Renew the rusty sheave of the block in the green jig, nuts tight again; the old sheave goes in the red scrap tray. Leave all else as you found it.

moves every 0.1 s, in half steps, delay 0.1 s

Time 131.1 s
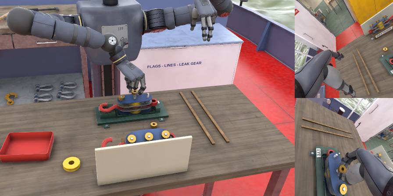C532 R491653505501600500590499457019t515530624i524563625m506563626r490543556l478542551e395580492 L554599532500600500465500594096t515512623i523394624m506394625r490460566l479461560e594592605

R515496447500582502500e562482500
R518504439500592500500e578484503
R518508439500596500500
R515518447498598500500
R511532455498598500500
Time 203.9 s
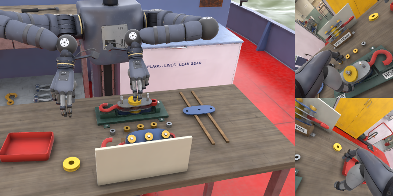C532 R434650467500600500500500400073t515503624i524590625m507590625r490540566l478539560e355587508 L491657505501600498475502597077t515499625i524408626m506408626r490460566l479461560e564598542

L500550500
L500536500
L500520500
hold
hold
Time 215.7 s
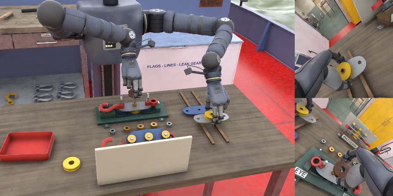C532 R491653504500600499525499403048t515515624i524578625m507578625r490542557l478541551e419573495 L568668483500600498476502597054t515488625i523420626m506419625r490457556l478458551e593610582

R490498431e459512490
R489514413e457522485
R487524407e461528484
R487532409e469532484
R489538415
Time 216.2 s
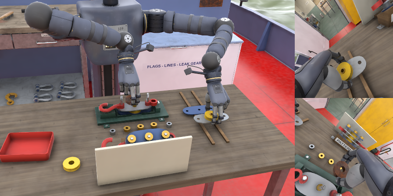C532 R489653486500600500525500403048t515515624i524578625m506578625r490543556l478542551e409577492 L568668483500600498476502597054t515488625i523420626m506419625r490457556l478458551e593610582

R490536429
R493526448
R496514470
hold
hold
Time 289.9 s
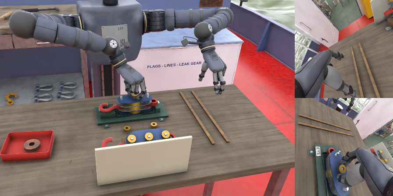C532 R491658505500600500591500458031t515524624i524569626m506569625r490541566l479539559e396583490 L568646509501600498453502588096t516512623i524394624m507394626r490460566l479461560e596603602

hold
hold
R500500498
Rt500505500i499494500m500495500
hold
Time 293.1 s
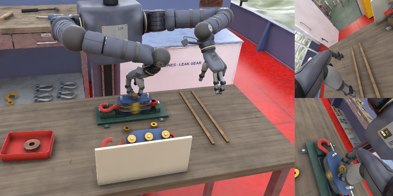C532 R491658505499600500428500569019t514529624i524563626m506562625r490542556l478542551e438594492 L568646509500600498453502588096t516512623i524394624m507394626r490460566l479461560e596603602

R498500496500608498500
R498502496500608498500
R498500496500606498500
R496500496500606498500
R496500498500608498500
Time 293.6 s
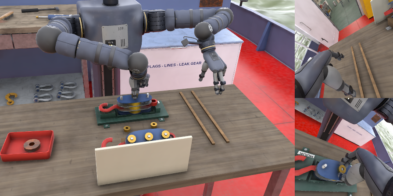C532 R491658505499600500516500599019t514529624i524563626m506562625r490543555l478542551e418594487 L568646509500600498453502588096t516512623i524394624m507394626r490460566l479461560e596603602

R496500498498608498500e413450515
R496502498498606498500
R496500498500586498500
R496500498500546496500t505514496i498490496
R498500498
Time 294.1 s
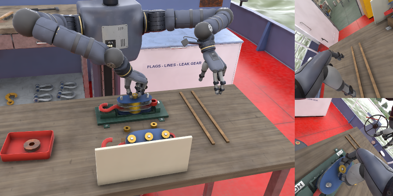C532 R491658505499600501585500552019t514529624i524563626m506562625r490543555l478542551e400581491 L568646509500600498453502588096t516512623i524394624m507394626r490460566l479461560e596603602

hold
R498500500
Rt502507498i499494498m500497499
R498500500500498500500t500501500i500499500m500499500
R498500500500492500500t500499500i500501500m500501500
R498500500498484500500t500497500i500502500m500503500
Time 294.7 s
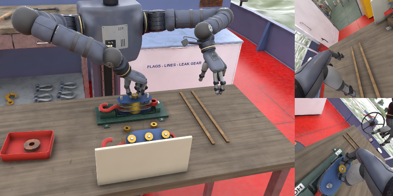C532 R491658505500600501586500550020t515529624i524564626m506562625r490543555l478542551e399580491 L568646509500600498453502588096t516512623i524394624m507394626r490460566l479461560e596603602

R498500500498468500500t500497500i500504500m500504500
R498500500500442500500t500496500i500504500m500504500
R500500500500418500500t500498500m500503500
R500500498500400500500i500502500r500499502l500499501
R502500500500392500500m500502500r500499504l500499503
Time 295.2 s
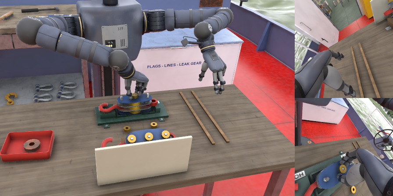C532 R491658505500600500559500581029t515524624i524569626m506568625r490543555l478542551e404589488 L568646509501600498453502588096t516512623i524394624m507394626r490460566l479461560e596603602

R502500502502388500500r500498507l501498506
R500500502500388500500i499500500l501499504
R500500500498388502500r500499503e595506518
R500500500498388502500r500500502l500500502
R500500500498388502500r500500502
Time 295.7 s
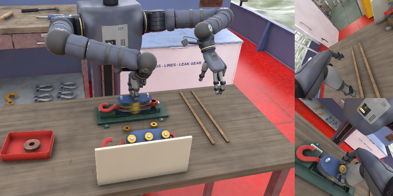C532 R491658505501600500462500592031t515524624i524570626m506570625r490540562l478540556e428596488 L568646509501600498453502588096t516512623i524394624m507394626r490460566l479461560e596603602

R500500500498388500500e561478528
R498500500498388500500r500500502l500500502e550458531
R498500500498388502500
R498500500500388502500
R500500500500388500500l501499501
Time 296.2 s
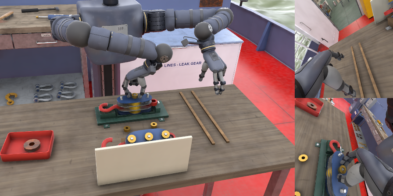C532 R491658505500600500401500515031t515524624i523570626m506570625r490540565l478540559e442590495 L568646509501600498453502588096t516512623i524394624m507394626r490460566l479461560e596603602

R500500500500388500500e491460510
R500498500500390500500e483438515
R498498500500390500500
R498500500500390500500
R500500500500388500500
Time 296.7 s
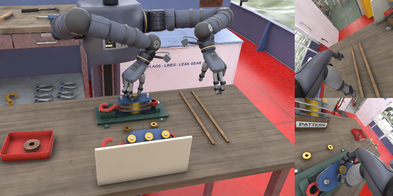C532 R491658505500600500437500423031t515524624i523570626m506570625r490540566l479539560e439580497 L568646509500600498453502588096t516512623i524394624m507394626r490460566l479461560e596603602

R500500498500388500500
R498500500500390500500
R498500502500390500500
R500498500500390500500
R500500498502392500500
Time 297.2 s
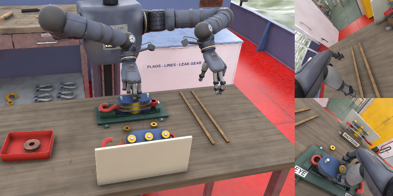C532 R491658505500600500534500406031t515524624i523570626m506570625r490540566l479539560e418578492 L568646509500600498453502588096t516512623i524394624m507394626r490460566l479461560e596603602

R498500498502400498500
R498500498500412498500
R500500498500446498500e460504506
hold
R502500500502496500500
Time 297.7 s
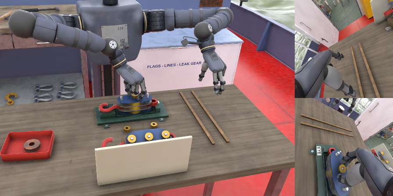C532 R491658505500600499592500460031t515524624i523570626m506570625r490540566l479539560e396582491 L568646509501600498453502588096t516512623i524394624m507394626r490460566l479461560e596603602

hold
hold
R498500498500502500500
hold
Rt500504500i500494499m500495500
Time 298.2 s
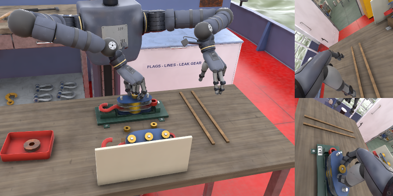C532 R491658505500600500592500462031t515524624i523570626m506570625r490540566l479539560e395582491 L568646509501600498453502588096t516512623i524394624m507394626r490460566l479461560e596603602

hold
Rt500504500i500494500m500495500
Rt500503500i500501500m500495500
Rt500499500m500495500
Rm500495500
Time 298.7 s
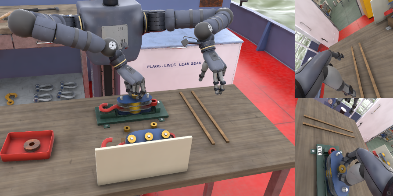C532 R491658505500600500592500461022t515528624i524565626m506564625r490540566l479539560e395582491 L568646509501600498453502588096t516512623i524394624m507394626r490460566l479461560e596603602

Rt500503499i500497499m500499499
Rt501508498i500494499m500497498r500500498l500500498
R500500502500518500500t501507499i500496500m500498498r500500497
R500500502500550500500l501500497
R500500502500578500500t501507499i499496499m500497499r500500497
R502500500500596500500t502508498i499495498m500496498r500500497l501500497
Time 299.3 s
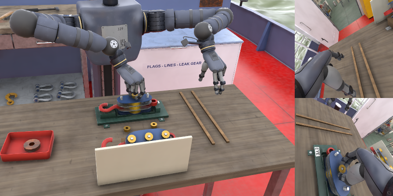C532 R491658505500600500585500447020t514529624i524564625m506562625r490540563l479539557e398582491 L568646509501600498453502588096t516512623i524394624m507394626r490460566l479461560e596603602

R502500500500604500500t502510497i499494498m500495498e608480508
R502500500498606500500t503511497m500495498r500500497l500500498
R502500500498608502500t503513496i499494498m500495498l500500498
R502500500500608502500i499494499r499501497l500500498
R502500498500608502500t504513497l500501498
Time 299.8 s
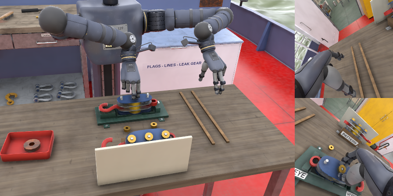C532 R491658505501600500508500400018t514529624i524563625m506561624r491540559l479539554e424579492 L568646509501600498453502588096t516512623i524394624m507394626r490460566l479461560e596603602

R502500498500608502500e573514520
R502500498500608500500e561508522
R502500498500608500500r500501499l500501499
R502500498500608500500e530546496
R500500496500608500500e515562485
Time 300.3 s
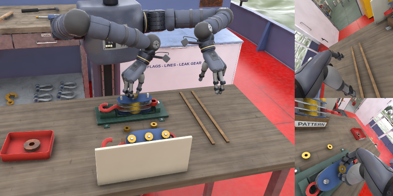C532 R491658505500600500422500438018t513529624i524563625m506561625r490541557l479540552e441583497 L568646509501600498453502588096t516512623i524394624m507394626r490460566l479461560e596603602

R500500496500606500500t505513496r500502499l500501499e505542488
R500500496500606500500
R500500496500608500500
R498500496502608500500
R498500496502608500500
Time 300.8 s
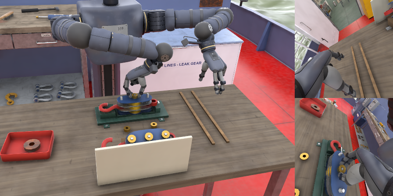C532 R491658505500600499404500529018t514530624i524563626m506562625r490543556l478542551e442593494 L568646509501600498453502588096t516512623i524394624m507394626r490460566l479461560e596603602

R498500496500608500500
R496500496500608500500t506513497i498493498m499495499
R496500496500608498500
R496500498500608498500
R496500498500610498500
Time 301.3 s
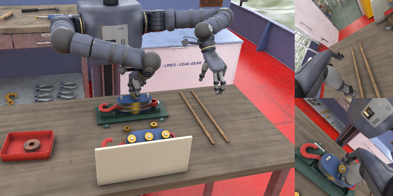C532 R491658505499600499471500596018t515529624i523564626m506561625r490543556l478542551e427595488 L568646509500600498453502588096t516512623i524394624m507394626r490460566l479461560e596603602

R496500498502610498500e402474496
R496500498502608498500
R496500500500608500500
R496500500500608500500
R496500502500584498500t503512496i499492497m500496498
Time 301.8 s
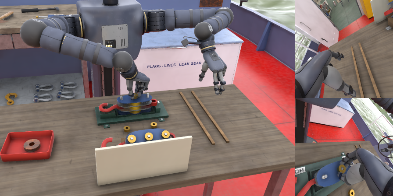C532 R491658504499600500564501577018t516530624i523564626m505561625r490543556l478542551e404587488 L568646509500600498453502588096t516512623i524394624m507394626r490460566l479461560e596603602

R496500502500542496500
R496500502500512498500
hold
hold
R498500502500498500500t502506499i500496499m500498500
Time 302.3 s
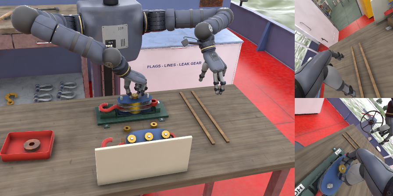C532 R491659504500600500588500548018t515530624i523564625m505562625r490543556l478542551e398579492 L568646508500600498453502588096t516512623i524394624m507394626r490460566l479461560e596603602

R498500502500494500500t500499500i500499500m500499500
R498500502500488500500t500498500i500501500m500501500
R498500502500478500500t500498500i500503500m500503500
R498500500500452500500t500497500i500504500m500504500
R498500498500426500500
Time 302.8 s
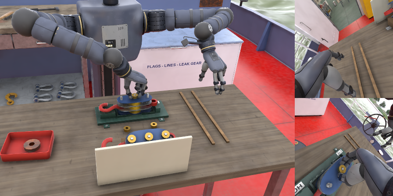C532 R491659505500600500583500556023t515527624i523566625m505563625r490543556l478542551e399582490 L568646509501600498453502588096t516512623i524394624m507394626r490460566l479461560e596603602

R500500500500408500500i500501500m500502500
R502500500500400500500m500501499
R502500500500396500500m500502500r500499501l500500501
R500500502500396502500m500502500r500498504l500498504
R500500502500396502500t500499500i500501500m501502500r500499503l500499503e593508513
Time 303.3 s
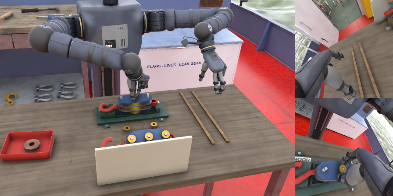C532 R491658504501600500516500599028t515525624i523569625m505567625r490543556l478542551e414594486 L568646509501600498453502588096t516512623i524394624m507394626r490460566l479461560e596603602

R500500500500396500500r500498506l500499504
R500500500498396500500r500499504l501500502
R498500500498396502500r500500504l501498504
R498500500498396502500r500500503e561482526
R500500500498396500500l501499503e548462529
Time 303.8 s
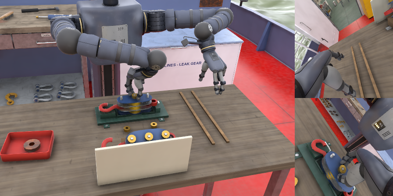C532 R491659505500600501428500570030t514525624i523570625m506569625r490541563l478540556e436596490 L568646509501600498453502588096t516512623i524394624m507394626r490460566l479461560e596603602

R500500500498396500500r500500502
R498500500500396500500r500500501
R500500500500396500500l500500501
R500498500500396500500
R500498500498398500500e491442518
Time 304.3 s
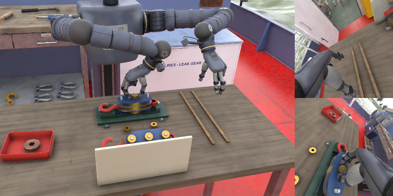C532 R491659505500600500402500481030t514524624i523570625m506569625r490541566l479539559e443589495 L568646509500600498453502588096t516512623i524394624m507394626r490460566l479461560e596603602

R498500500498398500500
R498500502500396500500e466456504
R500500500502396500500
R498500498500396500500e433494478
R498500500500398500500
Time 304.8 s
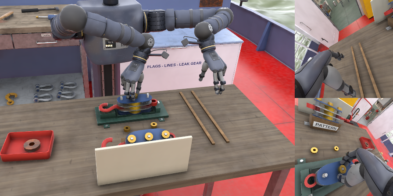C532 R491659505500600500460500409030t514524624i523570625m506569625r490541566l479539560e435578497 L568646509500600498453502588096t516512623i524394624m507394626r490460566l479461560e596603602

R500500500500398500500
R500498500500396500500
R498498500500396500500
R498500500500398500500e394516490
R498502500500402500500
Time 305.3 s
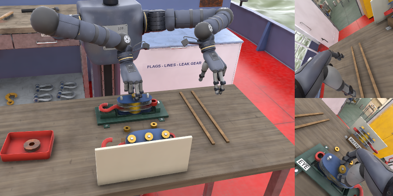C532 R491658505500600500552500414030t514524624i523570625m506569625r490541566l479539560e411580491 L568646509500600498453502588096t516512623i524394624m507394626r490460566l479461560e596603602

R500500498500406498500e422510503
R502498498502436498500
R502498496
hold
hold
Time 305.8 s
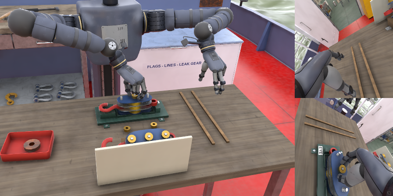C532 R491658505500600500593500464030t514524624i523570625m506569625r490541566l479539560e396581491 L568646509501600498453502588096t516512623i524394624m507394626r490460566l479461560e596603602

hold
R498500500500500498500
Rt501504500i501495500m500495500
R500500500500500500500
Ri500495500m500495500
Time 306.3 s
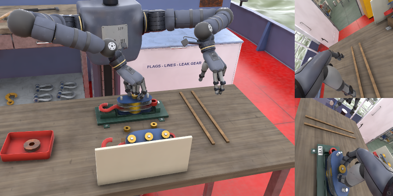C532 R491658505501600500593499463029t515525624i523569625m506568625r490541566l479539560e395582491 L568646509501600498453502588096t516512623i524394624m507394626r490460566l479461560e596603602

Rt500503501i500495500m500495500
Rt500498500i500495500m500495500
Rt500498500i500499500m500498500
Rt501505499i499497499m500499499
Rt501512498i499495498m500496498r500500497l500500498
Rt501516496i499492497m500494497l501500497
